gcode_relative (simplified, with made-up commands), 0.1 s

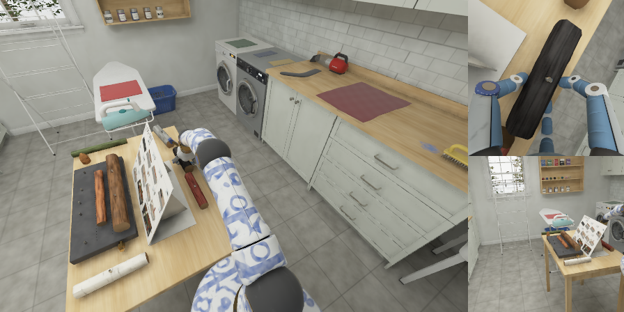R 790 -11 32, 45 4 -89, 7 -100 0, 52, tips 0 -41 147, 25 17 145, -26 18 146. Base. Head -28 44. Camera 13 113 776, 64 -34 -69, -47 -88 0

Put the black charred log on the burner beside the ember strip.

G91 G1 X0.0 Y0.1 Z1.4 A0.0 B0.0 C0.0 S37.3
